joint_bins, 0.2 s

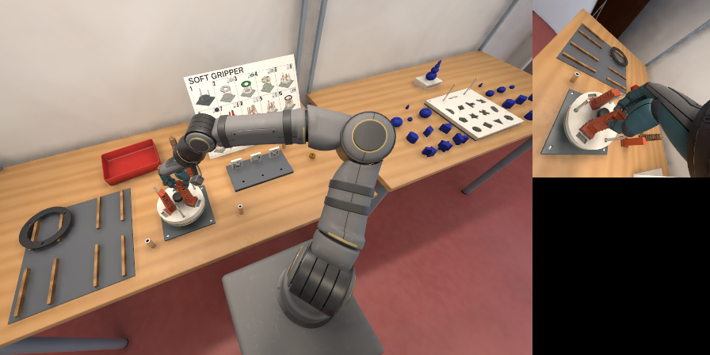R joints 52 54 98 116 -56 44 0, 418 219 159, 2 -1 -100, 45 90 0, 14, tips 13 25 104, 18 52 105, 4 51 105. Torso joints 522. Base. Camera 8 131 662, 55 -23 -80, -38 -93 0

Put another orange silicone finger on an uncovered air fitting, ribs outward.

127 128 125 130 126 125 129 0 128 128 128 128 128 128 128 128 128 128 128 128 128
